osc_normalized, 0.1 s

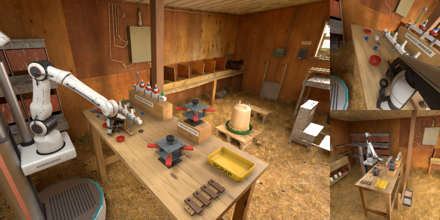R 439 -147 865, -13 13 -98, 70 72 0, 30, tips 23 31 157, 23 103 158, 9 62 105, -14 57 94, -30 56 85. Base. Camera 76 -1236 1522, 56 72 -41, 79 -61 0

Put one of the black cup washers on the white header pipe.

[-0.006, -0.002, -0.017, 0.000, 0.000, 0.000, 0.56, 0.000, 0.000, 0.000, 0.000, 0.000, 0.000, 0.000, 0.000, 0.000, 0.000, 0.000, 0.000, 0.000, 0.000, 0.000, 0.000, 0.000, 0.000]
